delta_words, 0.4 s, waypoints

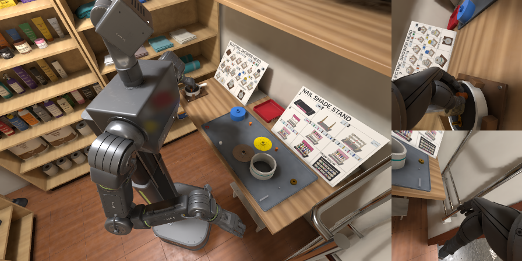R 39 787 205, 0 100 0, 96 0 -27, 81, tips 13 -10 103, 18 89 104, 3 90 105, -11 90 102, -24 88 86. L -127 851 1142, 2 93 36, -100 0 6, 7, tips 12 -28 105, 20 -46 105, 5 -49 106, -8 -34 55, -18 -33 50. Base. Camera 925, -8 75 65, 99 11 0

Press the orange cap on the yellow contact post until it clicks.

R right 0t500500500 L left 1 up 4 close 7t501487496i498505498m500508497r500500496l501500497 B500500500
